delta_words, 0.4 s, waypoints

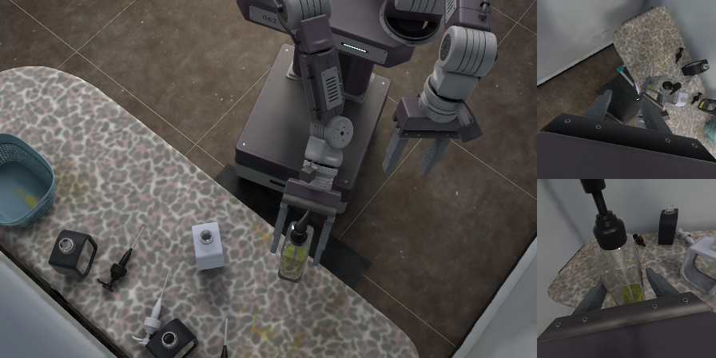R 86 1294 393, -26 50 -82, -96 0 30, 78. L 269 1046 479, -15 95 -27, -98 -18 -9, 60. Camera 2107, 2 92 40, 100 -2 0

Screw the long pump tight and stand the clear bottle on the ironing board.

R right 2 up 5 away 8 tipaway 0 L away 1
